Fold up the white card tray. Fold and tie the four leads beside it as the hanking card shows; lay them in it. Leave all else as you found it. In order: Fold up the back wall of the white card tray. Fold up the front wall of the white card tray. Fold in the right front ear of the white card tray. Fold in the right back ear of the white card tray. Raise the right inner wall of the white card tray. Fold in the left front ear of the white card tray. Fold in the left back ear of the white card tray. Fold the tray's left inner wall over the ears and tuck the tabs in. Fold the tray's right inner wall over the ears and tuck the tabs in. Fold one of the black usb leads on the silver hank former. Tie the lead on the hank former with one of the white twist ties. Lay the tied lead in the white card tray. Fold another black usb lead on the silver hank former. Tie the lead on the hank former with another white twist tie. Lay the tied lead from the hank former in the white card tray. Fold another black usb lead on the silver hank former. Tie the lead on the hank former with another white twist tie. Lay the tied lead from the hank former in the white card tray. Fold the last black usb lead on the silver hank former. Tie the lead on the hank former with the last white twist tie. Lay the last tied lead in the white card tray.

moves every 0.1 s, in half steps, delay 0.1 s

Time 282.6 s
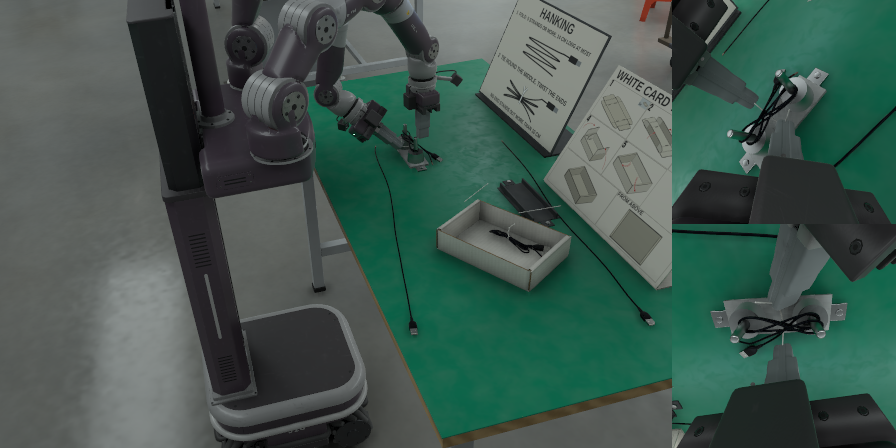C534 R543696638501600501463500593000e507590602 L528702635575565488449545427000e486596641

R489484495 L503498499443452507500
R487486491 L504498500445456506500
R485488490499500502500 L506496501451462504500
R485492490 L506498501460468504500
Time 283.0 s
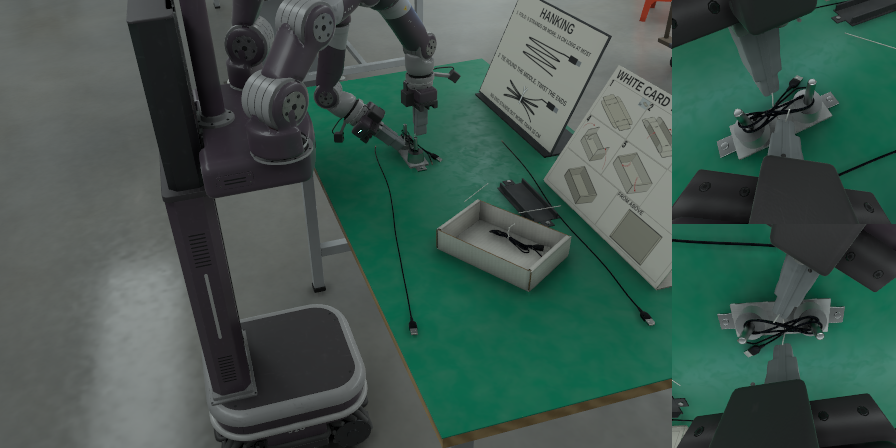C534 R540694637501600500463500593000e506588601 L529702635577562487479506402000e486597642

R486494488499500502500 L505498503469474504500
R485500486 L502498501481486502500
R482504486
R480508487
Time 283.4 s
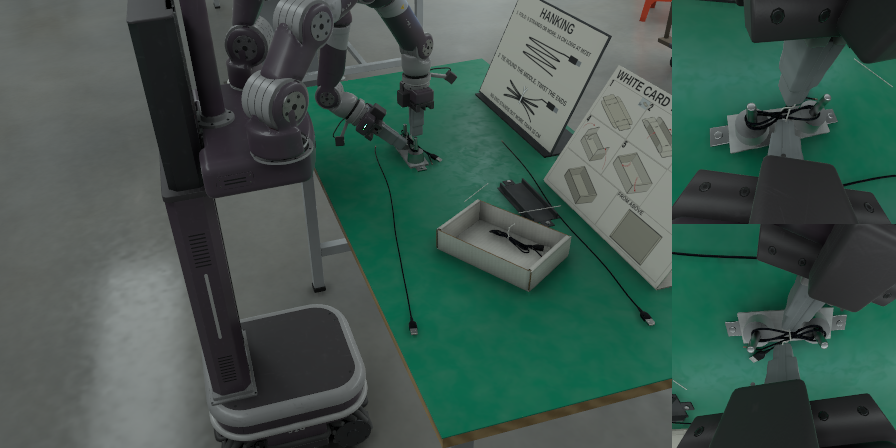C534 R537694634500600500463500593000e504586600 L530702635578561487488494401000e487597642

R482510491 L498498499500500500500
R495502497
R505494503500500500512
R508492502
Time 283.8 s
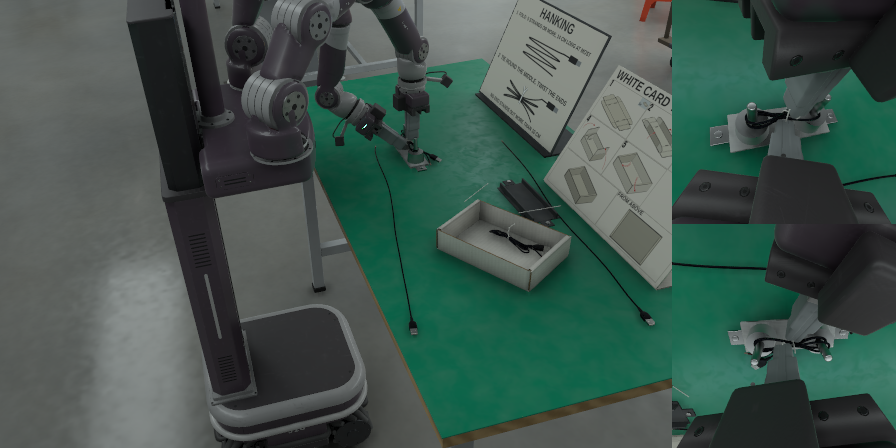C534 R536695634500600500463500593008e504586600 L530702635578562487488494401000e487597642

hold
hold
R496496498500502500510
R494486499500506500500
